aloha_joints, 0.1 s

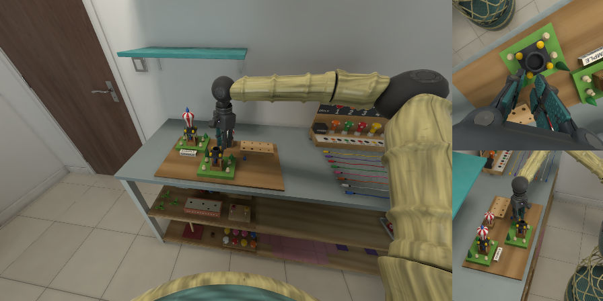R joints 114 27 77 103 110 84 -56, 692 16 156, 0 0 -100, 79 61 0, 22. Torso joints 514. Camera 136 1 554, 78 1 -62, 1 -100 0
[1.985, 0.475, 1.340, 1.793, 1.924, 1.462, -0.973, 0.20, 0.514]

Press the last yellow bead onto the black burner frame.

[1.987, 0.475, 1.340, 1.790, 1.927, 1.465, -0.975, 0.20, 0.514]
